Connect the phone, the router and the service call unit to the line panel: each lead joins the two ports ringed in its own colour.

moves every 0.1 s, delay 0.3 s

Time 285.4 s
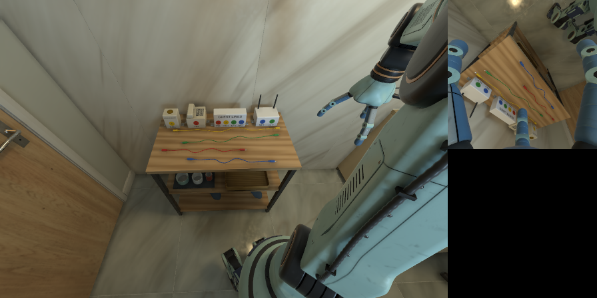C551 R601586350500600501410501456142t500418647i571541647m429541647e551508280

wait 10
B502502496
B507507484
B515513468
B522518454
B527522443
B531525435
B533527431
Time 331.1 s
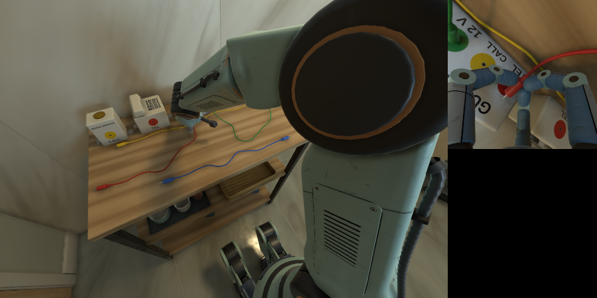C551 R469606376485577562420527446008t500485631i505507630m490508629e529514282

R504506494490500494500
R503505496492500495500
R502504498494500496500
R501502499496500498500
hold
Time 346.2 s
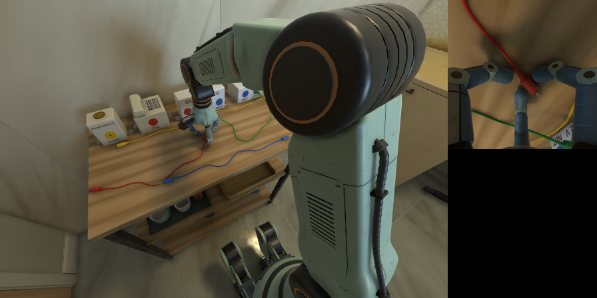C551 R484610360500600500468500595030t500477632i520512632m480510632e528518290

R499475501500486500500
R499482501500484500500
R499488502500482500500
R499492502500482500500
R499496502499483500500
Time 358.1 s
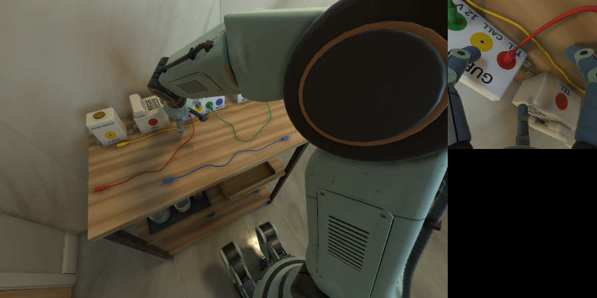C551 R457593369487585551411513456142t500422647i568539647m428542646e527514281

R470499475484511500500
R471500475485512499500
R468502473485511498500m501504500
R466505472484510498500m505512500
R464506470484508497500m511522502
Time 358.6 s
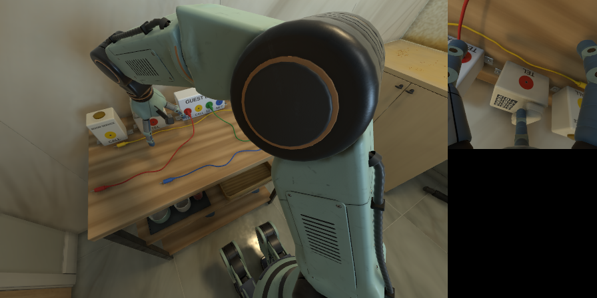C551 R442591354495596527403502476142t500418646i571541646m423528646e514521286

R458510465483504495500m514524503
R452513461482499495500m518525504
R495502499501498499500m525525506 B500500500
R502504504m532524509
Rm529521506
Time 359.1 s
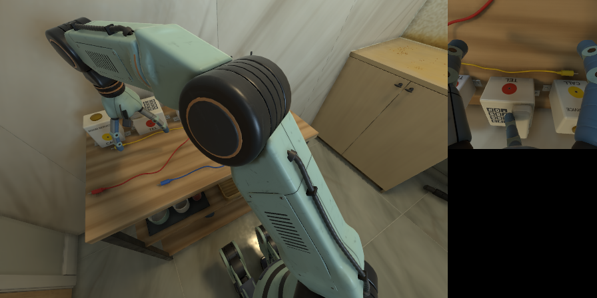C551 R431590345501600507401500512142t500418646i571541646m408525639e498534291

Rm528519505
Rm530521505
R493504495m532523505
R494504496m534526505
R495504496m536527505
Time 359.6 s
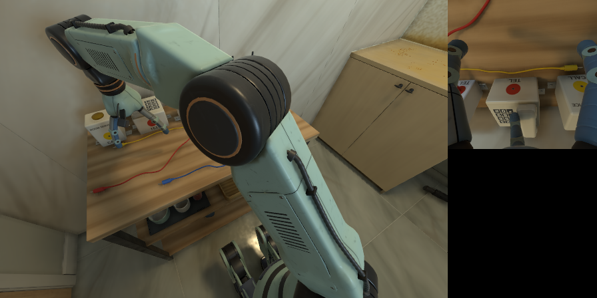C551 R434589347501599511401499514142t500418646i571541646m417530642e504529290

R496504497m537529504
R496504497m538529504
R497504497
R497504497m538528503
R497504497
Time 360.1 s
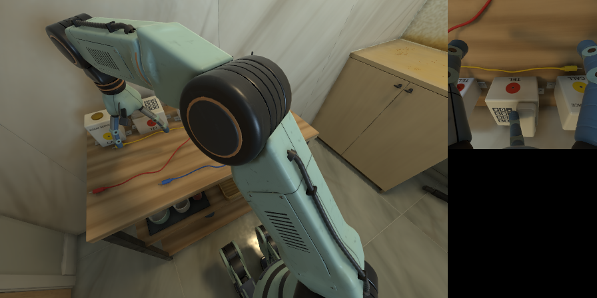C551 R435589348501599511401499512142t500418646i571541646m419529644e504529290

R496504497
R496504497m537526502
R493505494m536526502
R488508490496493498500
R479514483492493498500
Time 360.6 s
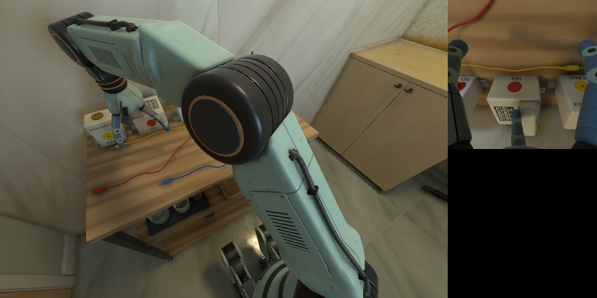C551 R435588348501599511401499511142t500418646i571541646m422531645e505529290

R468521475489492497500
R461528469486490496500m545534506
R451536461483486495500m548533507
R494503500500497498500m552530509 B500500500
Rm554529509
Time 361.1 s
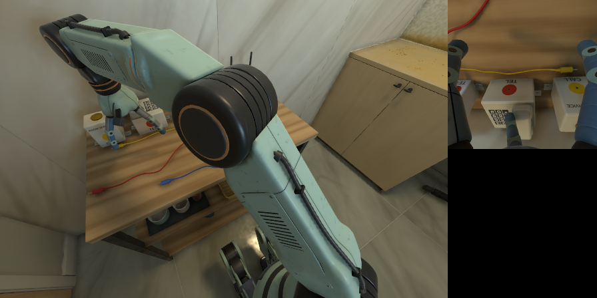C551 R428589344502600507402500519142t500418646i571541646m410525639e496535291

R496504497m552526507
hold
Rm549526505
R494506495m550526505
R495505495m550526505
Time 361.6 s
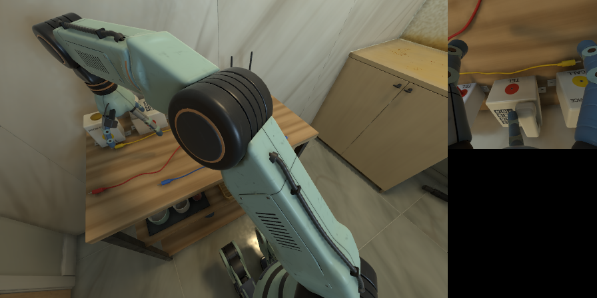C551 R431588346503600509403500524142t500418646i571541646m418526644e500533291

R496505495m550526505
R496505496m550526505
Rt500506500i494496500m537519504
R494507494497496500500t500512500i489493500m526511503
R492508492497499500500t500512500i490494500m521510502
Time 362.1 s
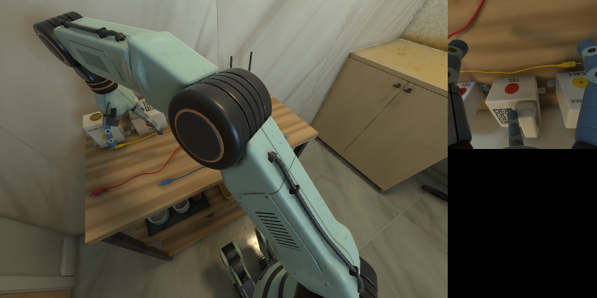C551 R431588346503600509402501521142t500418646i571541646m420525645e500533291

R488509491497503500500t500509500i490494500m523507504
R484510490497507501500t500506500i490494500m526506505
R483512490496510501500t500505500i490494500m529505507
R482513489496512501500t500504500i490494500
R481515488496512500500t500504500i490494500m534503510
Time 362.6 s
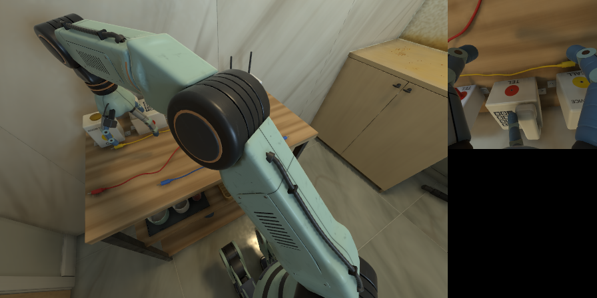C551 R428589345502600507406499533132t500433647i556532647m414527639e498535292

R481517487495512500500t500504500i490494500
R481518487494512501500t500504500i490494498m538500513
R480519486493512501500t500504500i490494494m535501514
R482514490495512500500i490494490m515506507
R488508495497513501500t500502500i489494488
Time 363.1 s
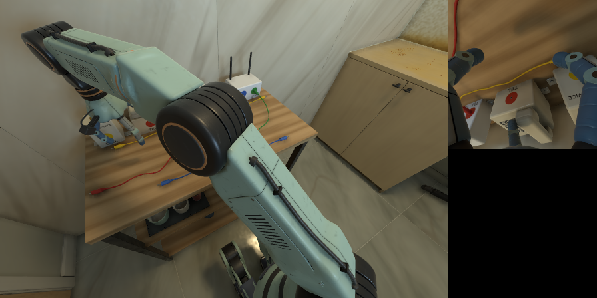C551 R422592342502600506419498559122t500439647i543524647m409531635e493540292

R491506496497512501500t500503500i490494491
R492505497498510500500t500506500i490495495
R494503498499507500500t500510500i492496499
R497501498500505501500t500510500i495497500
R499501499t500510498
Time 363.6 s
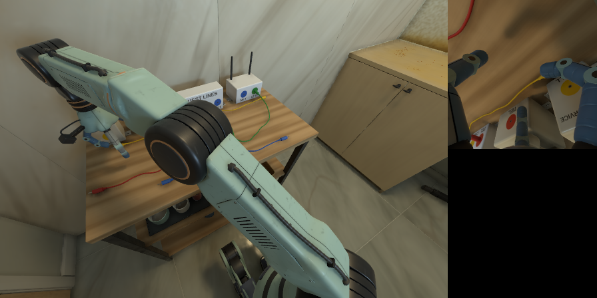C551 R415598337501600498436502577092t500444647i526515633m434537647e487548293

Rt500511492
Rt500512489
Rt500512488
Rt500510493
hold
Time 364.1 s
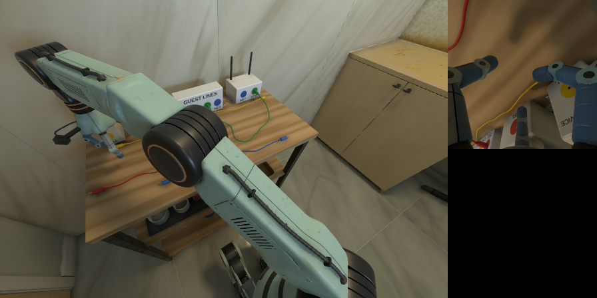C551 R413599336500600498441502581077t500460642i520511633m434537647e487548293

Rt500503499
hold
hold
Rt500500501
Rt500498505i496498497m508496502
Rt500491506i500500499m504498500
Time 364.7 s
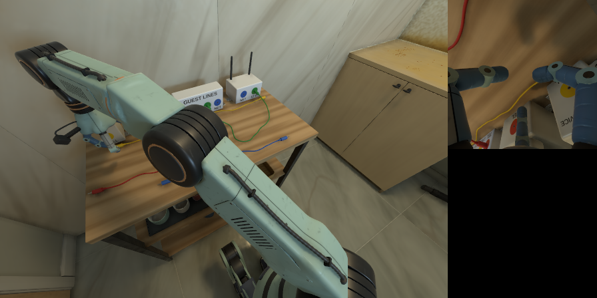C551 R414599337500600498441502581069t500472633i520511633m434537647e487548293

Rt500499500i501501500m510495499
Rt500504496m508496499
Ri501501501m509495499
Rm510494500
Rm511494500
Rt500499501m511494500
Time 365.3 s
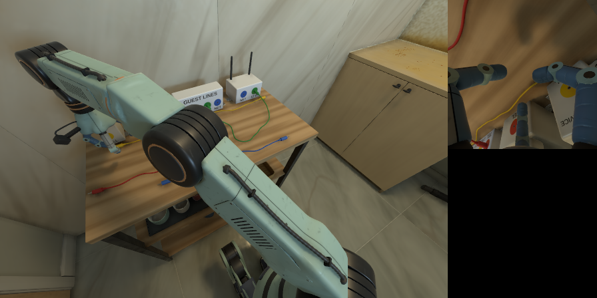C551 R414599337500600498441502581060t500472633i520512632m446531647e487548293

Rt500491506m511494499
Rt500489507m510494495
Rt500491505m510494491
Rm511493487
Rm510494490
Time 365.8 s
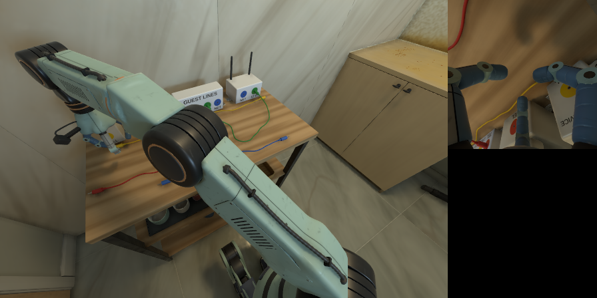C551 R414599337500600498441502581051t500464639i520512632m464521644e487548293

Rm510494495
Rt500505497i497498499m502499500
Rt500513491i490494494m507496496
Rt500508493i501500500m504498499
Rt500501497i500500501m504498498
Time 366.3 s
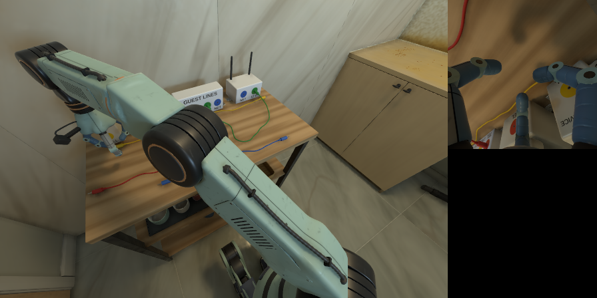C551 R414599337500600498441502581042t500463639i520511632m476513633e487548293

Rt500506496i497498498m510494496
Rt500499500i509505501m494503501
R501500499499498500500t500494505i520512513m482510513
R501499497499496499500t500479515i527516516m473516516
R502499495499492499500t500467514i534520513m466520513
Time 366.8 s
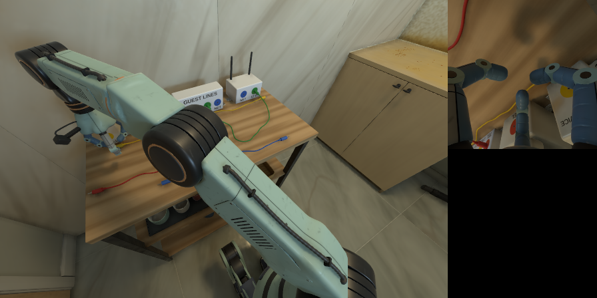C551 R414599336500600498441502580031t500473631i519511631m481511631e487548293

R503499493498488500500t500465508i535520505m465520505
R504497492498486500500t500468503i529517501m472516501
R504497492498484500500t500477499m483510499
R503498493498483499500
R502497494497483499500
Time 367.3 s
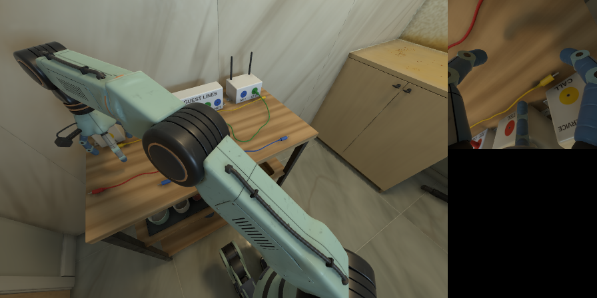C551 R415598333502600495426504567136t500427648i567539647m434538647e488546292

R502497494497483500500t500498500
R502497495497483500500
R501497496497483500500
R500498497497483500500
R500498498497484501500
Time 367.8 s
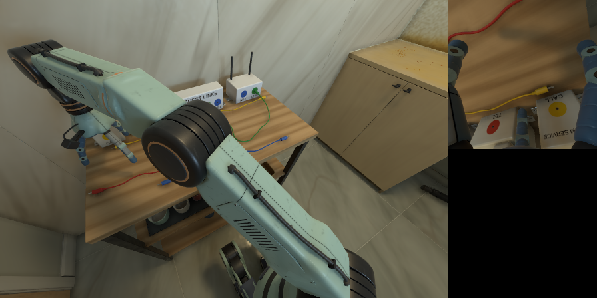C551 R416597330504600492410507542142t500418646i571541647m429541646e488545292

R500498499497485501500
R500498501498486500500
R499499501498489500500
R499499500498493500500
R500499500499496500500
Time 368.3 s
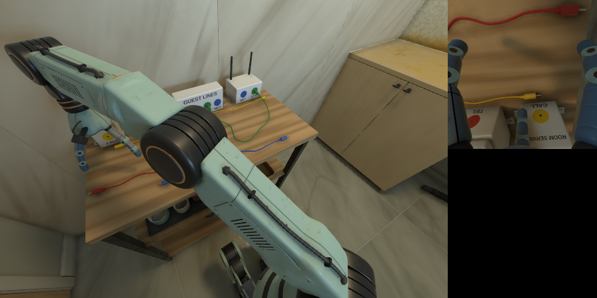C551 R416595329506599488401507513142t500418647i571541647m429541646e486549292

R500500500500498500500
hold
hold
R499504502
R497508505
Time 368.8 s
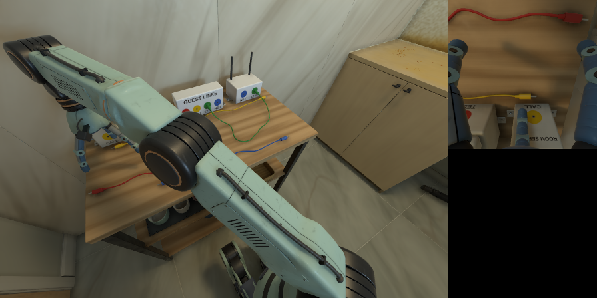C551 R416595329507599488400507505142t500418647i571541647m429541646e484552293

R495512508
R495516509
R497518506
R499517502
R500512500
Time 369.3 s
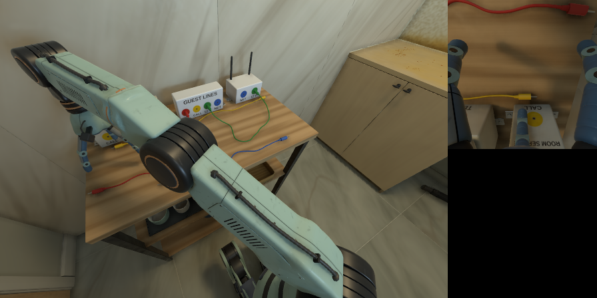C551 R415600332507599487400507505142t500418647i571541647m429541646e482558295

R500508499
R502504496
R504501491
R508499485
R511500480
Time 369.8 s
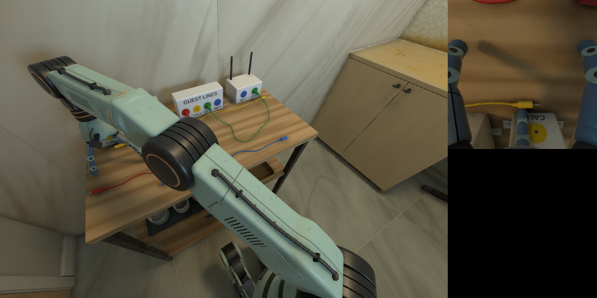C551 R415606331507599488400507505142t500418647i571541647m429541646e484554294

R512499479
R510499481
R507500486
R505500491
hold
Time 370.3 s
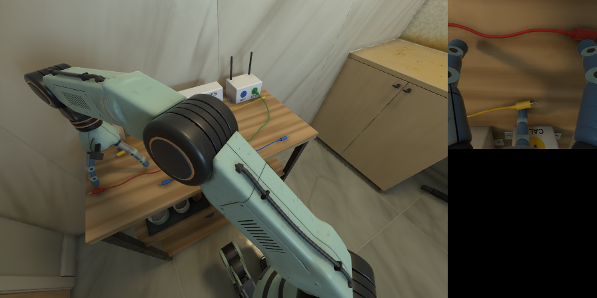C551 R420606321507599488400507505142t500418647i571541647m429541646e492539289

hold
hold
hold
hold
hold
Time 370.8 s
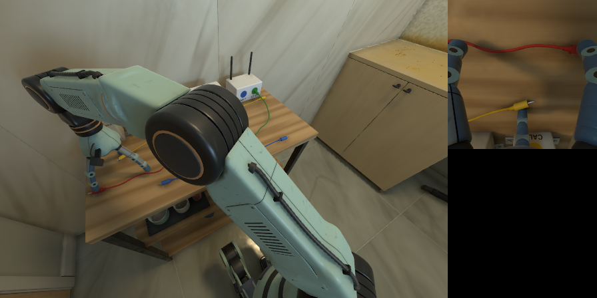C551 R421606320507599488400507505142t500418647i571541647m429541646e494537288

R500494500t500512500i490494500m511494500
R500487501500501500500
R499480502500504500500t500511500i491494500m510494500
R498477505501507500500t500507499i491495499m509495499
R497480508502510499500t500506500i491495500m510494500
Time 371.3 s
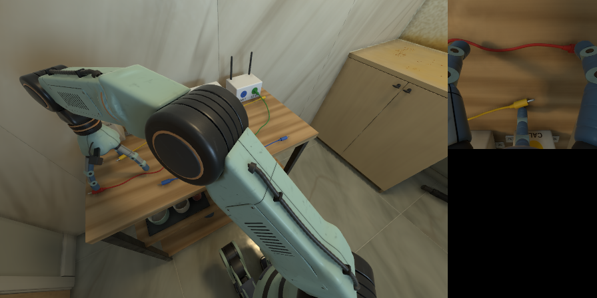C551 R421602320507599487400507506126t500429647i562536647m439535647e494537288

R496484510503514499500t500505500i491495500m510494500
R496490511503516499500t500506500i490494500m511494500
R496494512503517499500t500507500i490494500m510494500
R496498512503517500500t500508500i490494500m510494500
R496500512504517500500t500508500i490494498m510494496
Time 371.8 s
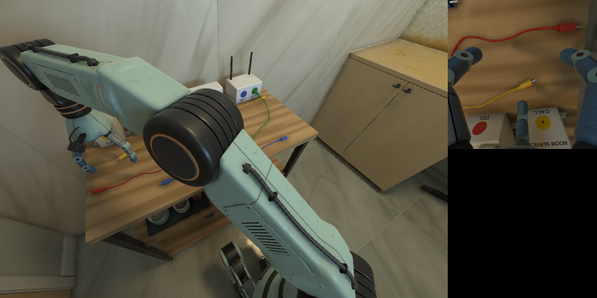C551 R419594324505599490404508527103t500437647i550529647m451528647e492540289

R496502512503517500500t500509500i490494494m510494492
R496503512503517500500t500509500i490494491m511494488
R496503512503517500500t500509500i489493488m511494490
R496504511503516500500t500512494i490494491m510494493
R496505511503516501500t500512490i490495495m509495497
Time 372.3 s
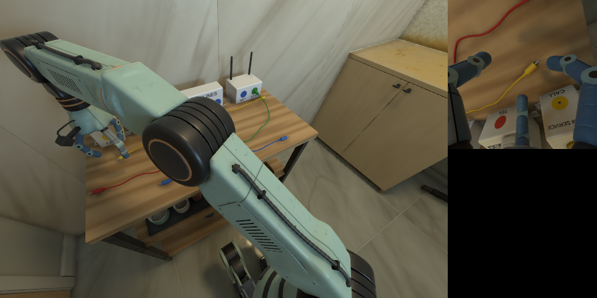C551 R417594332503600495420505560065t500451647i533519640m470518637e489544291

R496505511503516501500t500512487i492496498
R497505510502514501500t500511491
R497505508502511501500t500509495
R498505505501507501500t500507498
R499505502501504500500t500505499
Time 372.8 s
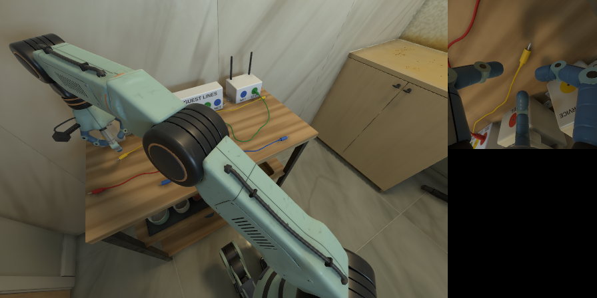C551 R415596337501600498439502579037t500468634i521512633m480512633e487548293

R500503501t500494502i498499499m502498499
Rt500502500i500500501m500499500
Rt500503500i501500500m500500501
Ri501500500m499501500
hold
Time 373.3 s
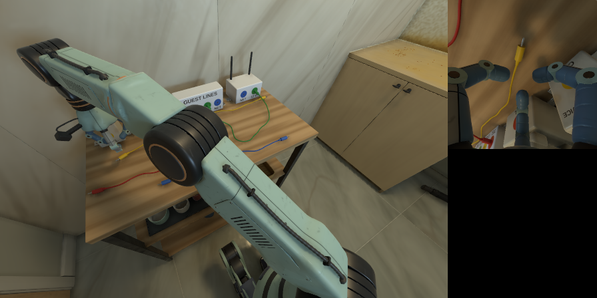C551 R414598339500600500445500584033t500471634i519511632m481511632e487549294

R500503499500499500500
R500508498500496500500
R500515497500493500500
R500520496500491500500
R501524497500493500500
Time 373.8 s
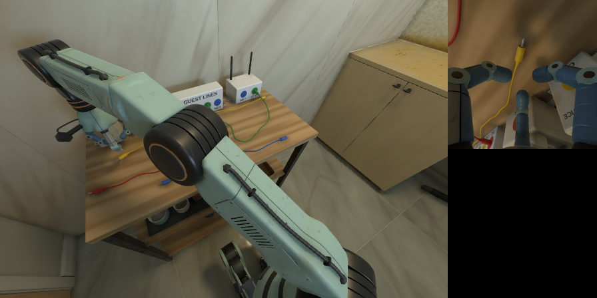C551 R414600338501600500443500582030t500477633i520511632m480512632e487548293

R501526498
R500521500500499500500
R500513500
R500506500
R500502500
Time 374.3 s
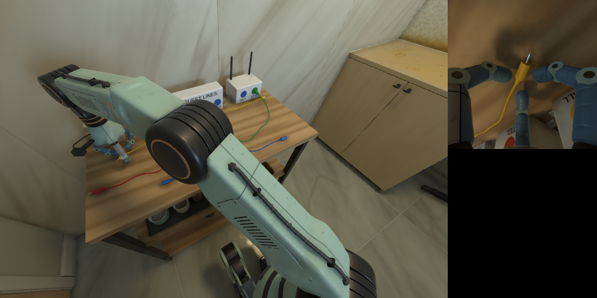C551 R415612337501600500435501576030t500477633i520511632m480512632e489546293

R500501500
hold
Rt500504500i496498501m504498501
hold
Rt500504500
Rt500504500i496498500m504497500
Ri496498500m504497500
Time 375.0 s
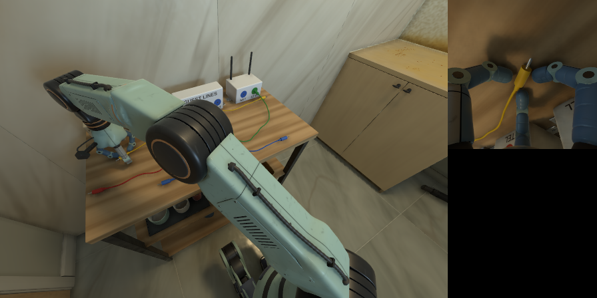C551 R414613337501600500435500576024t500480632i517510632m483510633e489546293

Rt500504500i496498500m504497500
Rt500499500i496498500m504498500
Rt500501498i498498498m502499498
Rt500506496i492495494m508495494
Rt500511494i488493491m512493491
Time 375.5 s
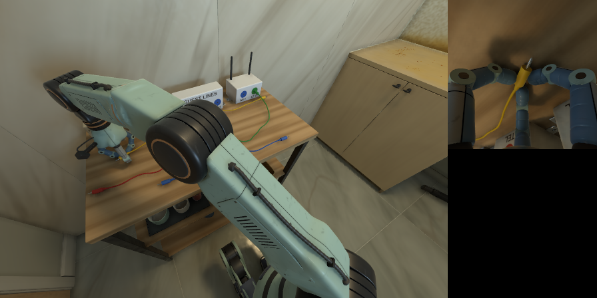C551 R414613337501600500435500576015t500483633i513508633m487507633e489546293

R500499500m511493492
R500493500t500510495
R499486500500501500500i493493494
R499479500501505501500t500507497i496495497m504496498
R499476499503509501500t500507496
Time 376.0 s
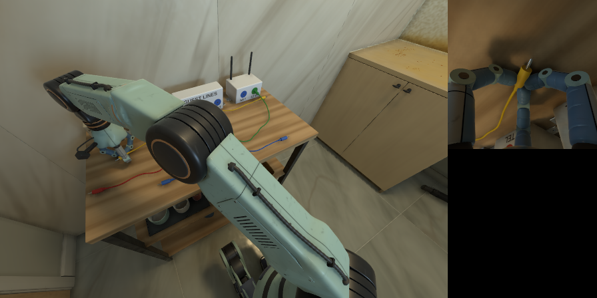C551 R415611337501600500435501576008t500485632i507507630m493506629e489546293

R499476498504513500500m504495497
R499480498504516500500i496494496
R498485499505517501500
R498489498505518501500
R499492498505518502500
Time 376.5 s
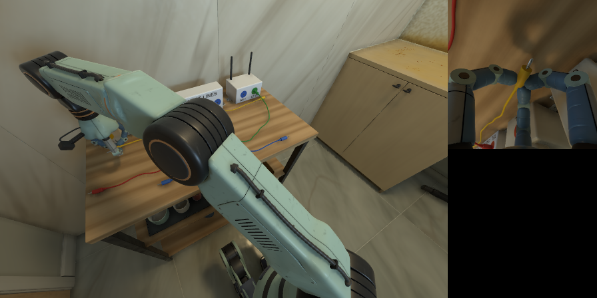C551 R414600337500600506454495589008t500485632i507508630m493507630e489544291

R499494499506517502500
R499494498506517502500
R498496498505517503500
R498497498505517504500
R499498498505517504500
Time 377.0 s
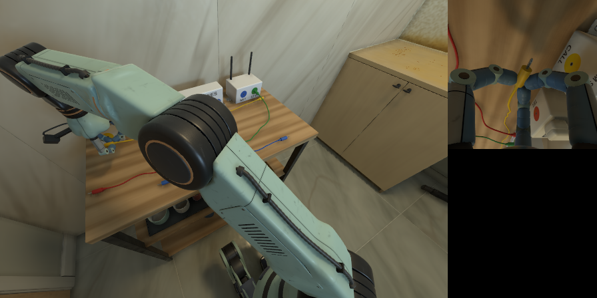C551 R413596336500599515483485597008t500485632i507507630m493507630e490540288

R499499498505517504500
R499499498505517504500
R498499498505517504500
R498500498505517504500
R498501498506517505500
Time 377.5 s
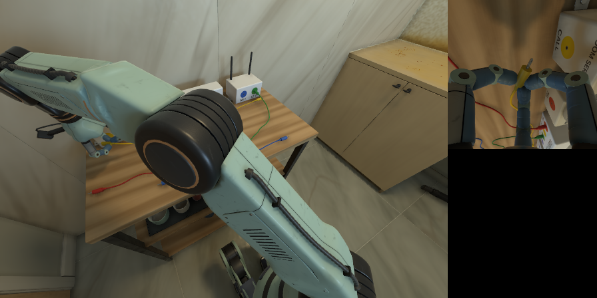C551 R413595336499597524516476596008t500485632i507507630m493507630e492536285

R499501499506517506500
R499501499505516506500
R498501499505516506500
R498503498505516506500
R498503499505516507500
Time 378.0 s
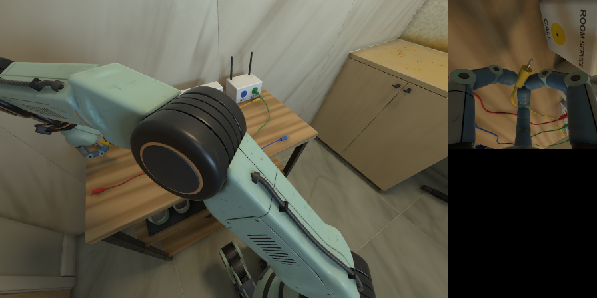C551 R411595335499594535551470581008t500485632i507507630m493507630e493534282

R498503500505516507500
R498505500505516507500
R497507500505516508500
R497507501505515508500
R497509502505515508500
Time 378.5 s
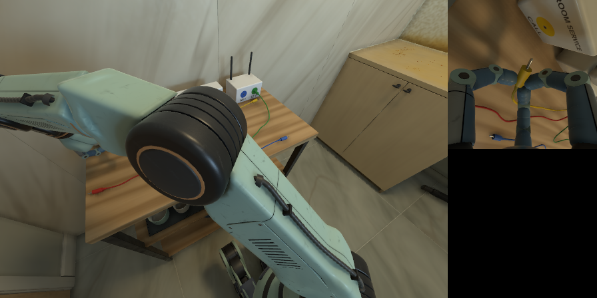C551 R410597335499590544577472558008t500485632i507507630m493507630e493533280

R496513503505514508500
R495515505504511507500
R495516506503508505500
R497514506501505503500
R497512505
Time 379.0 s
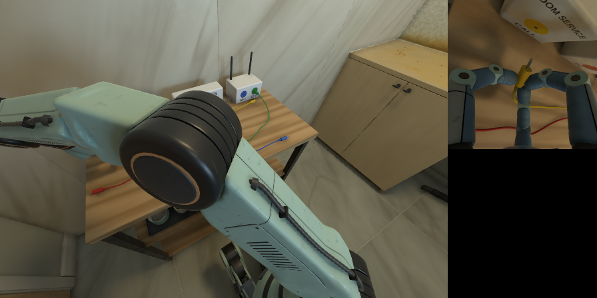C551 R408604337499586551592480535008t500485632i507507630m493507630e491535280

R499506503500501501500
hold
hold
hold
R497501505499499498500
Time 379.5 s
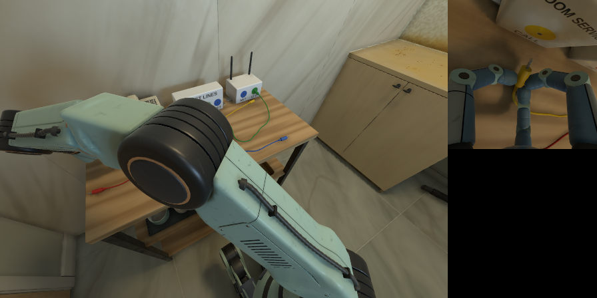C551 R407608339499585552593482531008t500485632i507507630m493507630e489537281

R495502511497498496500
R494503513
R494501512
R495499510
R496500508
R497498504
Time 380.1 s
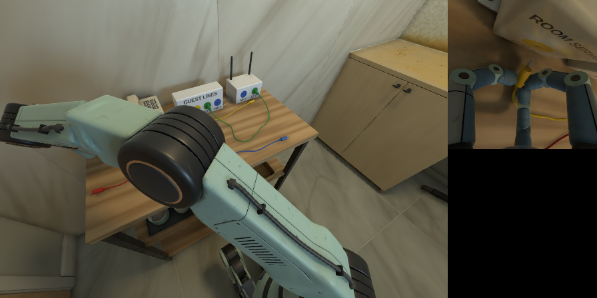C551 R405608343501587549592480533008t500485632i507507630m493507630e485543283

R498497503i496494495m505494495
R498496501502499501500t500508495i496493494m506494494
R498494500505498502500t500509494i495492493m508493493
R498492500507497504500t500510494
R498492500508496505500
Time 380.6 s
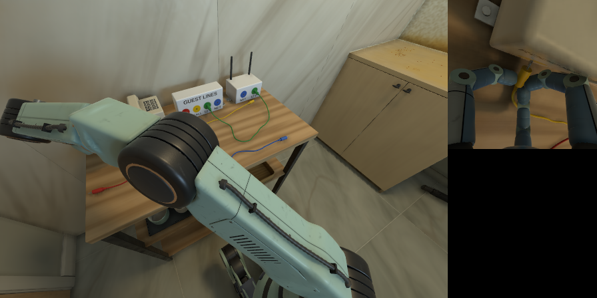C551 R404608345500586551592480533008t500484632i505508630m492506630e485544283

R498493501509497505500
R498494501509497505500
R498495502508497504500
R498498501506498503500i495492495m507494496
Rt500509496i496493496m506495497
